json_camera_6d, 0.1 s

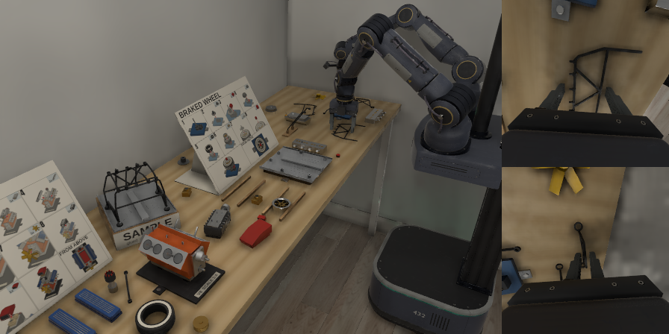R 478 -378 2035, 25 73 64, 36 -68 64, 15. L 388 -165 1742, 3 87 50, 90 19 -38, 78. Base. Camera 751, -3 -87 -50
{"right": {"position": [0.478, -0.378, 2.035], "rotation": [-0.899, -0.069, 0.432, 0.358, -0.684, 0.636], "gripper": 0.015}, "left": {"position": [0.388, -0.165, 1.742], "rotation": [0.427, -0.462, 0.778, 0.904, 0.189, -0.384], "gripper": 0.078}, "base": [0.000, 0.000, 0.000]}

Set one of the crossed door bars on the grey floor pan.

{"right": {"position": [0.479, -0.374, 2.039], "rotation": [-0.899, -0.069, 0.432, 0.358, -0.684, 0.636], "gripper": 0.015}, "left": {"position": [0.388, -0.165, 1.742], "rotation": [0.427, -0.462, 0.777, 0.904, 0.188, -0.384], "gripper": 0.078}, "base": [0.000, 0.000, 0.000]}
